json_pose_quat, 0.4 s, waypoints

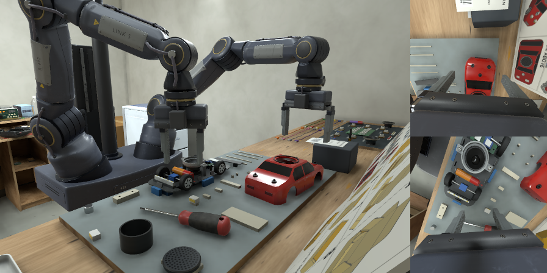R 468 -94 112, 0 2 -100, 83 55 1, 65. L 622 229 132, 0 0 -100, 99 -10 0, 110. Base. Camera 881 -495 298, -64 74 -23, 76 65 -1
{"right": {"position": [0.468, -0.094, 0.112], "rotation": [0.004, -0.473, -0.881, -0.008], "gripper": 0.065}, "left": {"position": [0.622, 0.229, 0.132], "rotation": [0.001, 0.743, 0.669, 0.001], "gripper": 0.110}, "base": [0.000, 0.000, 0.000]}

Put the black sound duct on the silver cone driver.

{"right": {"position": [0.510, -0.204, 0.112], "rotation": [0.000, -0.268, -0.963, -0.001]}, "left": {"rotation": [0.000, 0.742, 0.671, 0.000]}}
